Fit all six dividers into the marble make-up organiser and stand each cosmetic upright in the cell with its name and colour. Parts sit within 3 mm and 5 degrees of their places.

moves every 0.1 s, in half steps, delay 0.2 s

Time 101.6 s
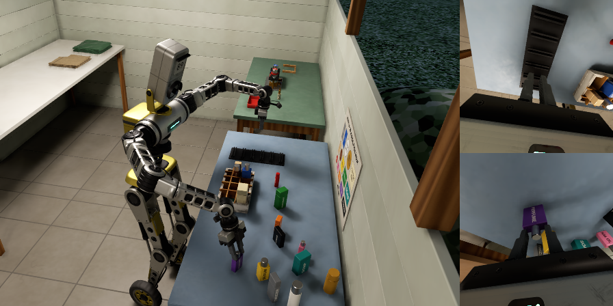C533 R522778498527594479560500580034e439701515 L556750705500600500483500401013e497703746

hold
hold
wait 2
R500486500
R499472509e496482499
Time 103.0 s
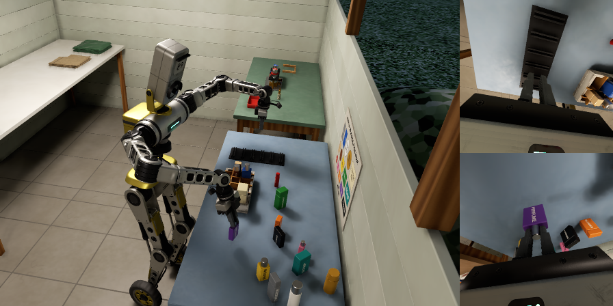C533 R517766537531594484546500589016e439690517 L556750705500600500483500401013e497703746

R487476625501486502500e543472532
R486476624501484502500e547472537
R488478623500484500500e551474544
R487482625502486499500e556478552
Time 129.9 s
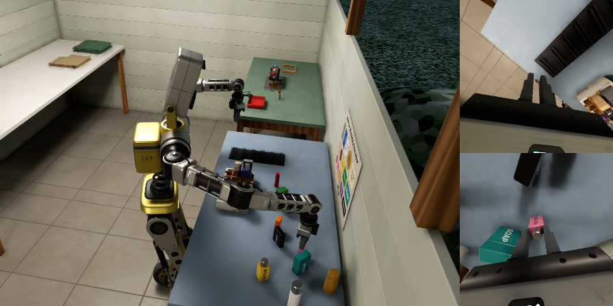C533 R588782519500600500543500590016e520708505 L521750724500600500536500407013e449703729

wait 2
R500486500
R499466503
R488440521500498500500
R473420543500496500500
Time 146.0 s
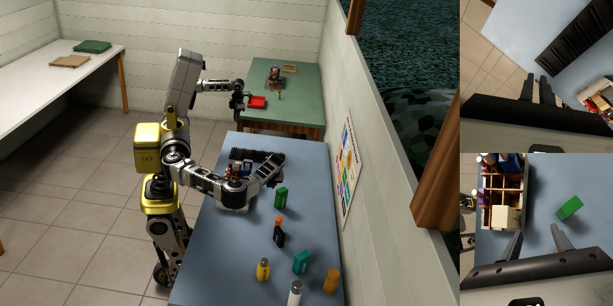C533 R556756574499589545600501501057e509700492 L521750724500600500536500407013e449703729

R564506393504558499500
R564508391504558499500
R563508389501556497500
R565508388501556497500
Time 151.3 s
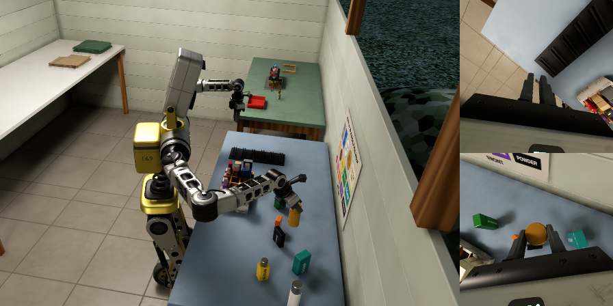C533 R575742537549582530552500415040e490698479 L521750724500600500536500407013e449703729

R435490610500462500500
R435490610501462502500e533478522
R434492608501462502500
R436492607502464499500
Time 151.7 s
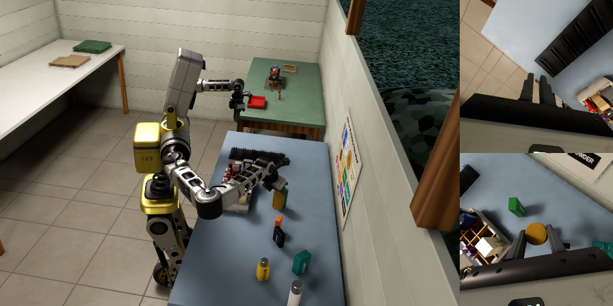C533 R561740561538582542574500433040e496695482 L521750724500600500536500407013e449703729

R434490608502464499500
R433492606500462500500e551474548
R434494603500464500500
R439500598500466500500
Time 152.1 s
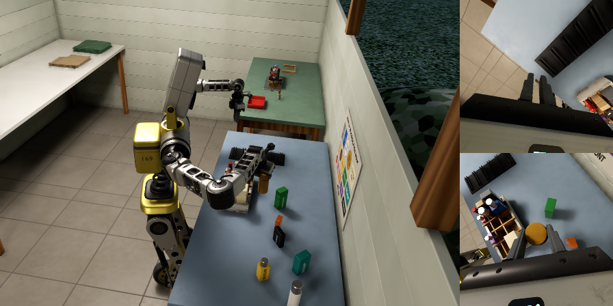C533 R546738585525582551590500456040e507691492 L521750724500600500536500407013e449703729

R446506587501470502500
R460508563503478501500
R475508538502486499500
R487504517
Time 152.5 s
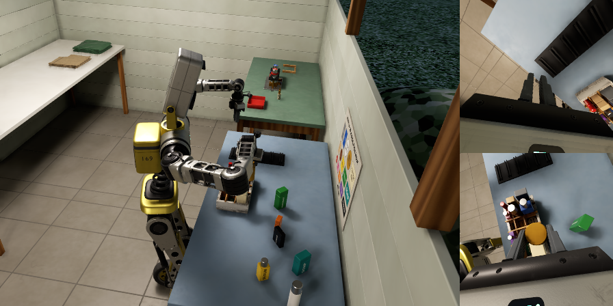C533 R533739605512582556598501479040e517688504 L521750724500600500536500407013e449703729

R496500506500498500500
hold
hold
hold
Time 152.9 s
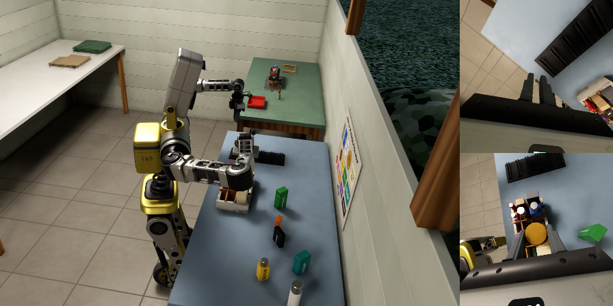C533 R531740609509582556599500483040e518688506 L521750724500600500536500407013e449703729

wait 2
R500512500
R500530500
R498556501e508518504
R500578500e512526509
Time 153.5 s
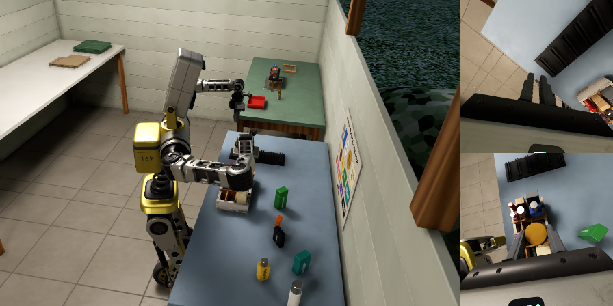C533 R531743609509582556599500483040e519690506 L521750724500600500536500407013e449703729

R500584500
R499580498
R499572498
R500562500
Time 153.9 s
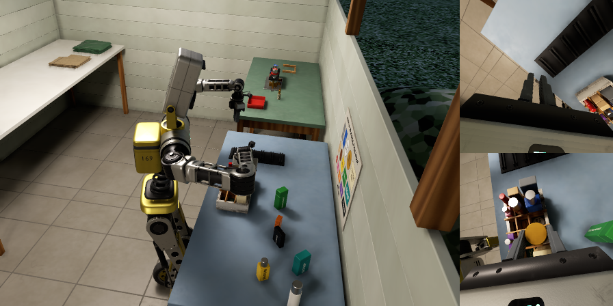C533 R531760609509582556599500483040e521697508 L521750724500600500536500407013e449703729

R500544500
R499526498
R499512498
hold
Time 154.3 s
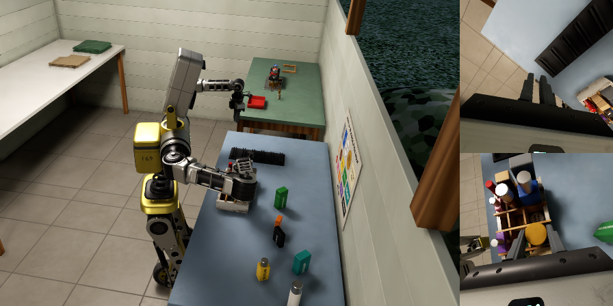C533 R531771609509582557599500483040e522703509 L521750724500600500536500407013e449703729

R500504500500500500500
hold
R500500500
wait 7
R500500500500500500510
R500502500500500500507
R500504500
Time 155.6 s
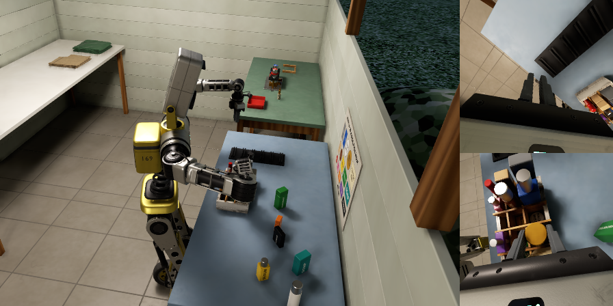C533 R531771609509582557599500483040e522704509 L521750724500600500536500407013e449703729

hold
hold
hold
R500498500
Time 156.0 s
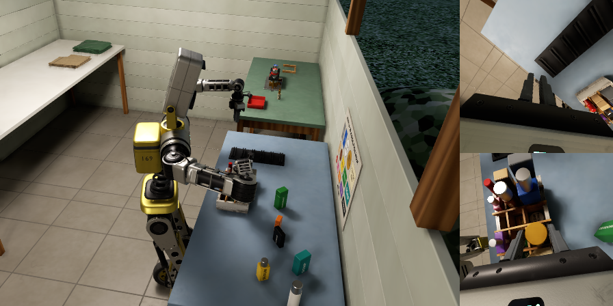C533 R531771609509582557599500483047e522704509 L521750724500600500536500407013e449703729

R500490500
R500476500
R502454495499498498500
R505428490497496499491
R516430467492492501500
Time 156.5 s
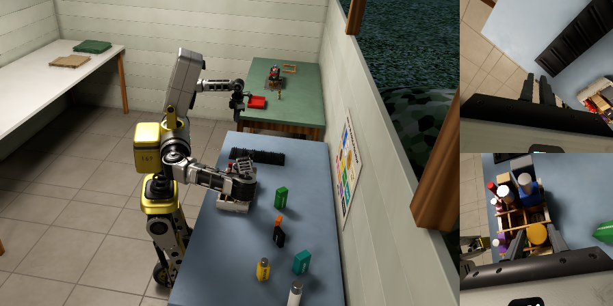C533 R531766608509582557599500484047e521701508 L521750724500600500536500407013e449703729

R530450434484486503500
R542474407478478503500
R547494392475474502500
R550510387473472501500e474496469
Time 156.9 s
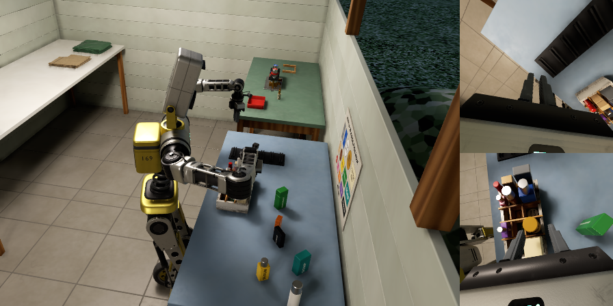C533 R537754595503588548600500494047e516695500 L521750724500600500536500407013e449703729

R553522384472472499500
R553528386471472497500
R553534386471472495500
R555534385472474493500
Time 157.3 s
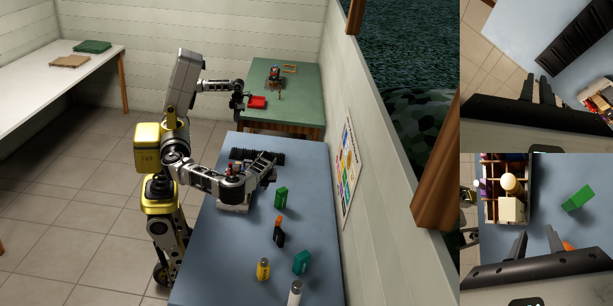C533 R548757571495595530599500515038e511696495 L521750724500600500536500407013e449703729

R555534385474474492500
R553536390474474492500e496504495
R548538401476476491500e499504498
R539534425482482491500e499508498
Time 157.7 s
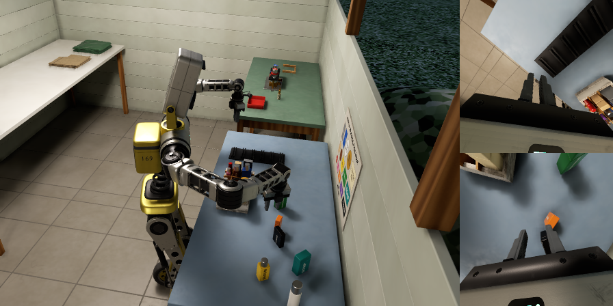C533 R560765546496599510594500534038e509698493 L521750724500600500536500407013e449703729

R523530452488490496500e500504500
R512520475493494498500e500504500
R507508491
hold
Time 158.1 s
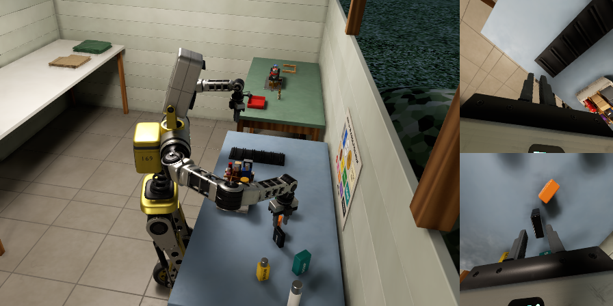C533 R566771534499600501590501543038e510699493 L521750724500600500536500407013e449703729

R500500500499500498500
R500500500
hold
hold
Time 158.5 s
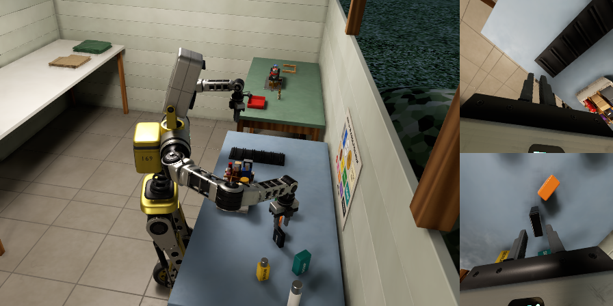C533 R566771534500600500590500544038e509699492 L521750724500600500536500407013e449703729

R500506500500502500500
R500516500500504500500
R500532500500506500500
R500546500500506500500
R502546499500504500500
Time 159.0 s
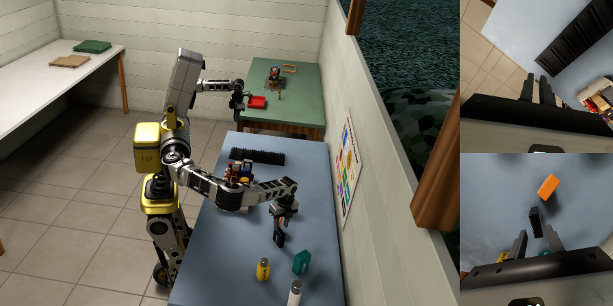C533 R566775534500600500591500541038e510701493 L521750724500600500536500407013e449703729

R500534500
R500518500
R500506500
hold
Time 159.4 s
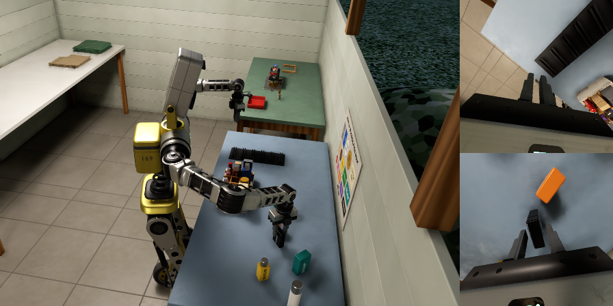C533 R566783534500600500592500540038e511704494 L521750724500600500536500407013e449703729

R500500500500500500471
hold
hold
hold
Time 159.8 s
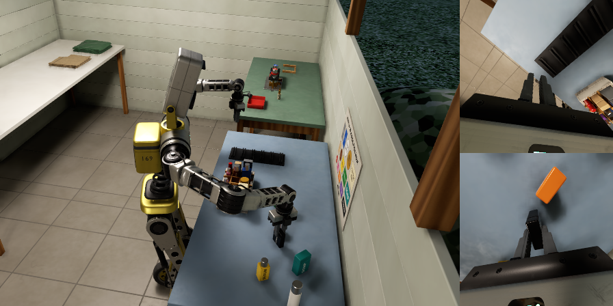C533 R566783534500600500592500540021e511704494 L521750724500600500536500407013e449703729

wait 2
R500486500
R499466503
R494436506500502500500
R486414513500504500500
R474410528500508500500e487460494
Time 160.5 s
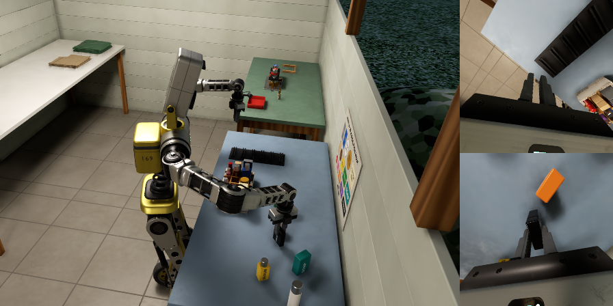C533 R566778534500600500592500539021e510701493 L521750724500600500536500407013e449703729

R459418542500512500500
R441440561499516503500
R426460574501520502500
R420470581500522500500
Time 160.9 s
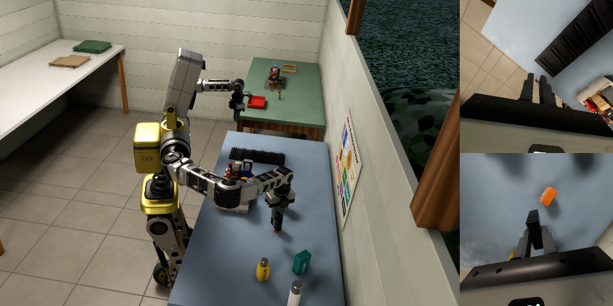C533 R559759541500600500595500533021e507694492 L521750724500600500536500407013e449703729

R418472581500522500500
R417472584501522502500e519468529
R417472584501522502500e524464538
R419478583500522500500e527464548
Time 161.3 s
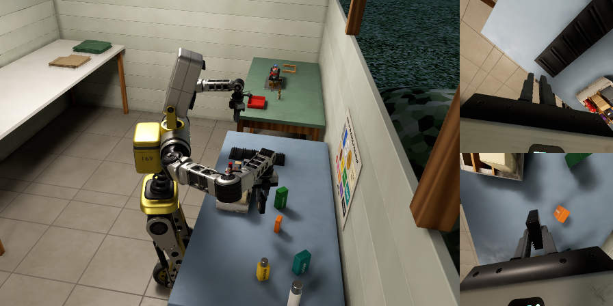C533 R541752559500600499599500517021e510688496 L521750724500600500536500407013e449703729

R419484583503524501500e530466562
R418498586503524501500
R419516583501522502500
R426534574501520502500
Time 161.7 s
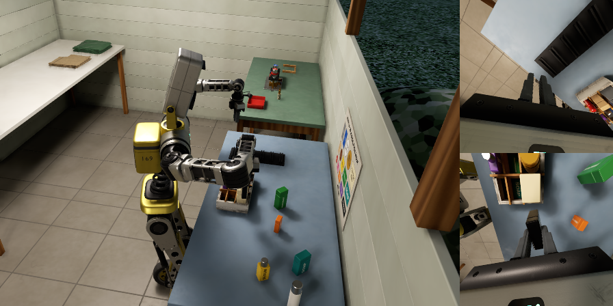C533 R523748577500600500600500500021e517681509 L521750724500600500536500407013e449703729

R440540563502518499500
R456534545502512499500
R474522528503508501500
R488510513
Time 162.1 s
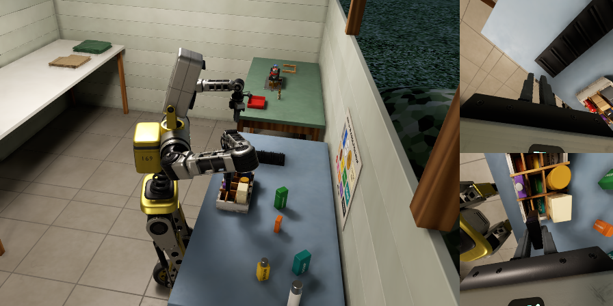C533 R508755592500600499599500486021e524680526 L521750724500600500536500407013e449703729

R495504504500502500500
hold
R501500502
hold
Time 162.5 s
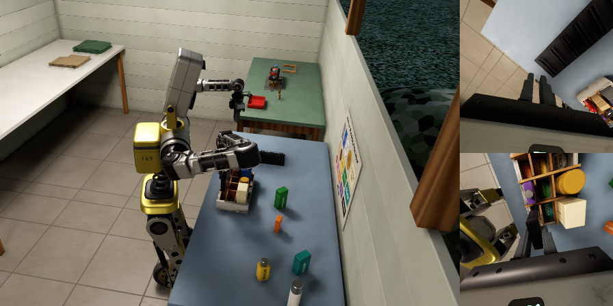C533 R505757595500600500599500484021e525680529 L521750724500600500536500407013e449703729

hold
hold
R500514500
R500530500
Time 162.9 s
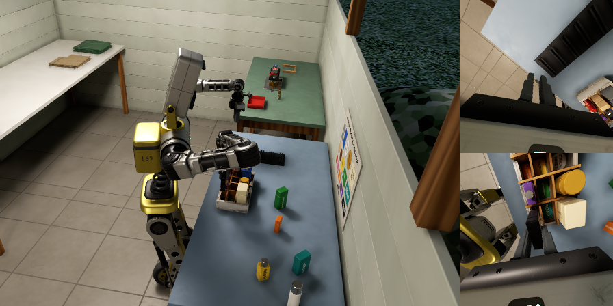C533 R505757595500600500599500484021e525680529 L521750724500600500536500407013e449703729

R500550500e511520513
R500566500e513528519
R500568500
R500562500
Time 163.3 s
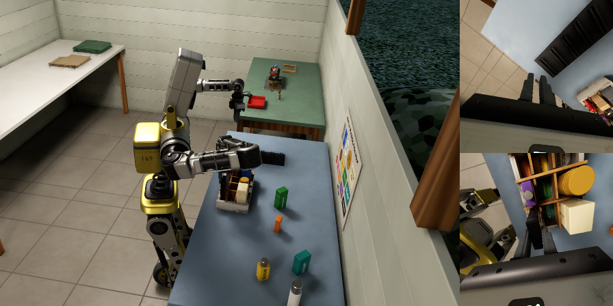C533 R505768595500600500599500484021e527685532 L521750724500600500536500407013e449703729

R500546500
R500528500
R500512500
hold
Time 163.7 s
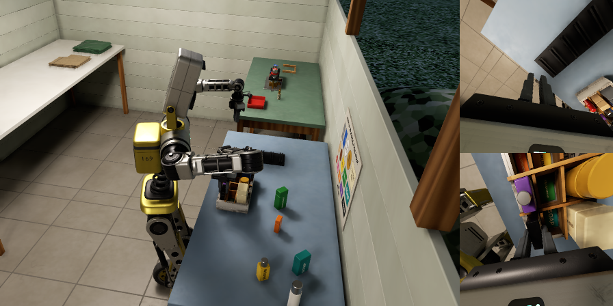C533 R506778595500600500599500484021e529691534 L521750724500600500536500407013e449703729

hold
R500500500
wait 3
R500500500500500500510
R500502500500500500507
hold
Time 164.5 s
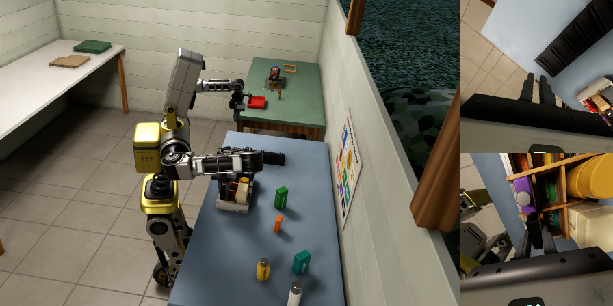C533 R506778595500600500599500484021e529691534 L521750724500600500536500407013e449703729

hold
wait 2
R500494500
R500480500
R501456497
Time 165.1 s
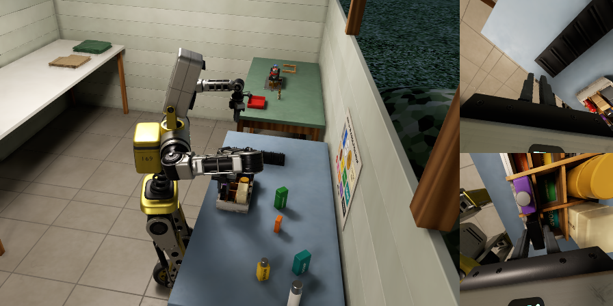C533 R505778595500600500599500484028e529691534 L521750724500600500536500407013e449703729

R506424494500498500500
R516408480500496500540
R534416457500490500540
R553440433498484501536
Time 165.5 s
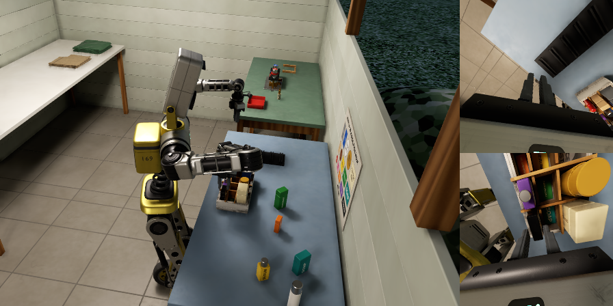C533 R507766594500600500599500484028e525683527 L521750724500600500536500407013e449703729

R570472414498480501500
R579496405500480500500e452522398
R580508402500478500500e449528410
R580510400500476500500e450532424
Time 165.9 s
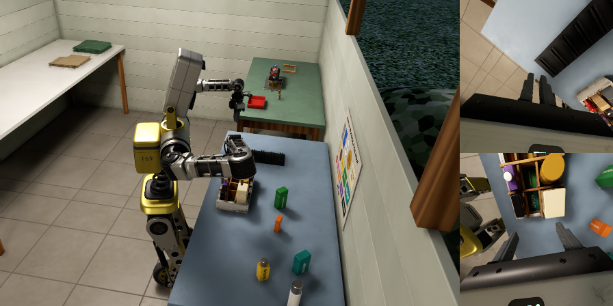C533 R519755578500600500600500497076e516684505 L521750724500600500536500407013e449703729

R580510400498478501500e455532439
R580510402497478499500e460524452
R580512402499476498500e466522463
R580510402499476498500e473520471
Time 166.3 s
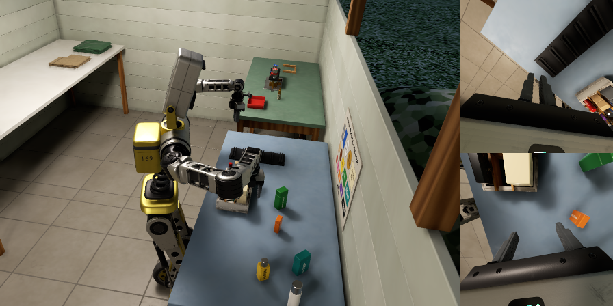C533 R537757557499600500599501513076e506691491 L521750724500600500536500407013e449703729

R580510402498478501500e483518481
R580512402498478501500e493512492
R580512402499478498500e502510499
R581510404499476498500e511508507
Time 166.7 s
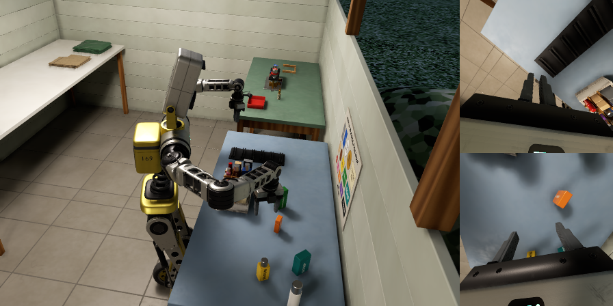C533 R554759535499600500596501530076e502695487 L521750724500600500536500407013e449703729

R581510404499476498500
R580512407499478498500
R575518412499480498500
R565522426497482499500
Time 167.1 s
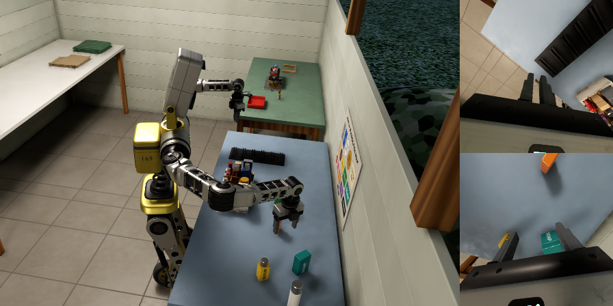C533 R571762513499600501589501545076e506697489 L521750724500600500536500407013e449703729

R546522450497486499500
R527518474499492498500
R515512488
R508504497499498498500
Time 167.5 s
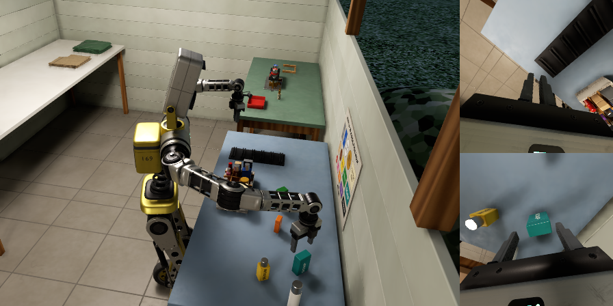C533 R583766499499600500583501555076e512701495 L521750724500600500536500407013e449703729

hold
R501500502
hold
hold
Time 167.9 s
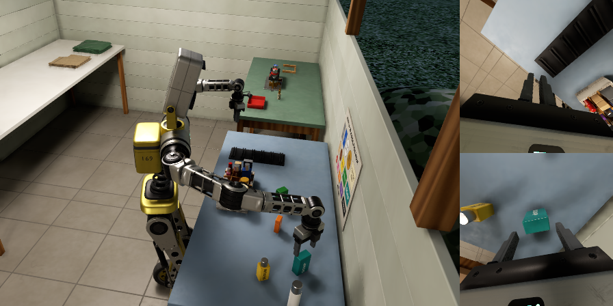C533 R584767498500600500583500556076e513701496 L521750724500600500536500407013e449703729

R500510500500502500500
R500522500500504500500
R502538499500504500500
R503548501500504500500
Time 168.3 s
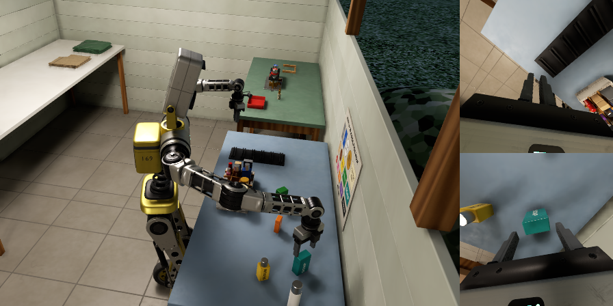C533 R584769498500600500584500555076e513702496 L521750724500600500536500407013e449703729

R501542502
R500528500
R500514500
R500504500
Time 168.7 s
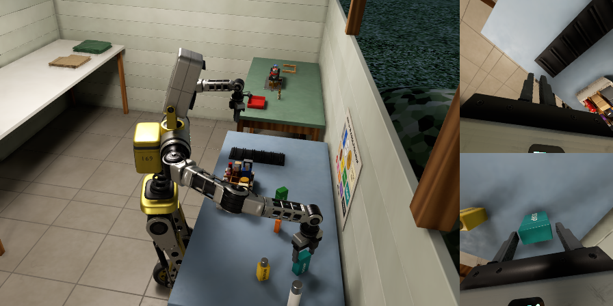C533 R584778498500600500585500553076e514706497 L521750724500600500536500407013e449703729

hold
R499500498500500500470
hold
hold
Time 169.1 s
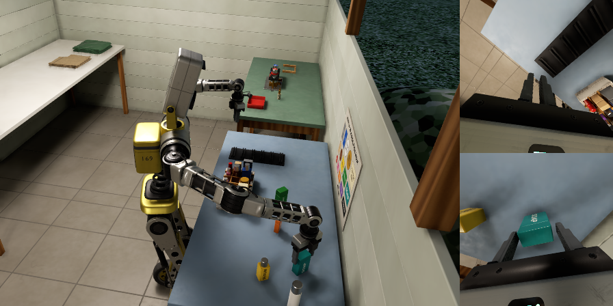C533 R584779498500600500584500554067e514707497 L521750724500600500536500407013e449703729

hold
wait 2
R500486500
R496472506
R475460536500492500500
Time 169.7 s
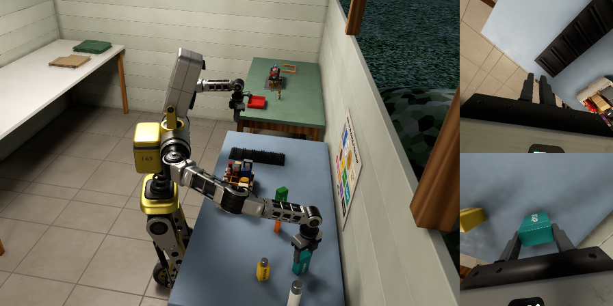C533 R584778498500600500584500553059e514706497 L521750724500600500536500407013e449703729

R452454568500482500500e464462464
R435454588500478500500e460462465
R429458599500476500500
R429460599501476502500
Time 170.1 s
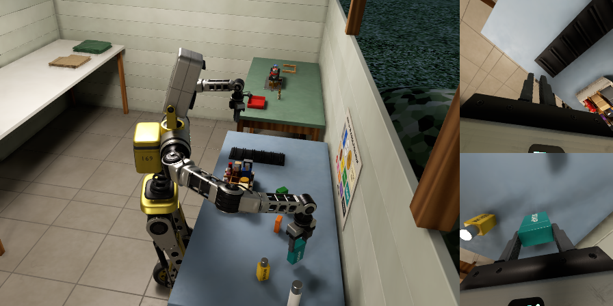C533 R575769511500600500578500562059e507699490 L521750724500600500536500407013e449703729

R432458596501476502500
R432460596501476502500
R432460596501476502500e503474508
R432460596501476502500
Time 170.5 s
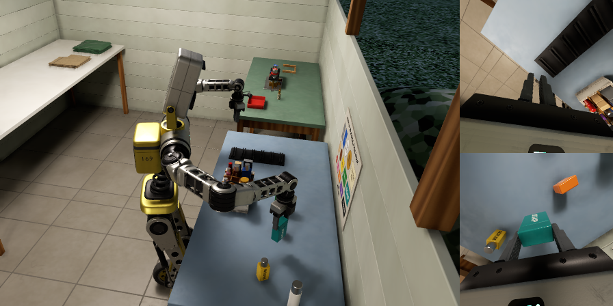C533 R560760532500600499566500575059e504695488 L521750724500600500536500407013e449703729

R430462597501476502500
R430464597500476500500
R432464598502476499500
R432464598503474501500e530466544
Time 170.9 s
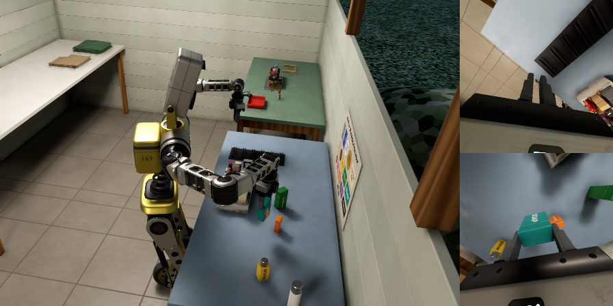C533 R545752552500600499551500586059e507690492 L521750724500600500536500407013e449703729

R430466597501474502500e534462556
R431474598501476502500e538464565
R431482598501476502500e539468575
R433490593501478502500e536470579
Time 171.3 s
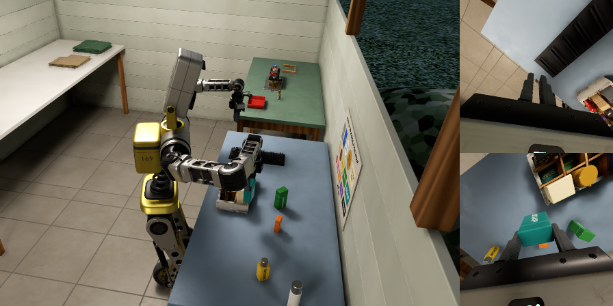C533 R530745573500600500534500594059e514682504 L521750724500600500536500407013e449703729

R440496582502480499500
R456498562502484499500
R473500539501490502500
R488500519
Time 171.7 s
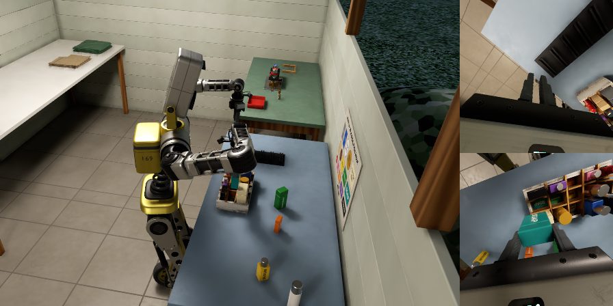C533 R517743591500600499519500598059e520677520 L521750724500600500536500407013e449703729

R496500508502498499500
R499500503
R500500500500500500500
hold
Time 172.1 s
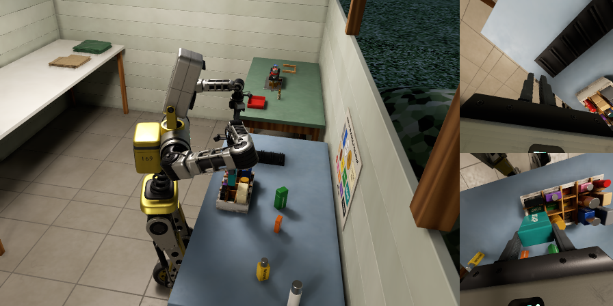C533 R515744594500600500517500599059e521677522 L521750724500600500536500407013e449703729

hold
hold
R498512501
R497528499
R499556498
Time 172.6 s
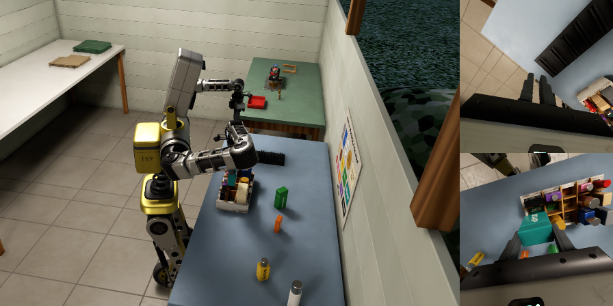C533 R515744594500600500517500598059e522677523 L521750724500600500536500407013e449703729

R500578500
R500584500e518536515
R500578500e515534514
R500570500e513534514
